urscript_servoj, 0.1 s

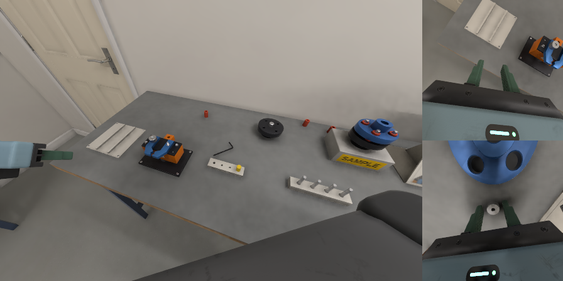R joints 124 119 -101 50 -89 83 -154, 15 -855 14, 1 -1 -100, 100 -8 1, 42. L joints 144 75 -110 129 -104 63 42, 498 313 160, 57 -15 -81, -26 -97 -1, 38. Torso joints 405. Base. Head -14 47. Camera 191 -19 450, 66 -16 -73, -24 -97 0
servoj([2.1587, 2.0756, -1.7704, 0.8714, -1.5527, 1.4486, -2.6862]) # right
rq_move(159) # right
servoj([2.5131, 1.3161, -1.9195, 2.2440, -1.8233, 1.1024, 0.7410]) # left
rq_move(167) # left
set_torso([0.405])
set_base([0.000, 0.000, 0.0000])
set_head([-0.2404, 0.8202])

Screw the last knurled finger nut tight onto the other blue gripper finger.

servoj([2.1621, 2.0673, -1.7732, 0.8529, -1.5466, 1.4563, -2.6969]) # right
rq_move(245) # right
set_base([0.000, 0.000, -0.0001])
set_head([-0.2390, 0.8192])
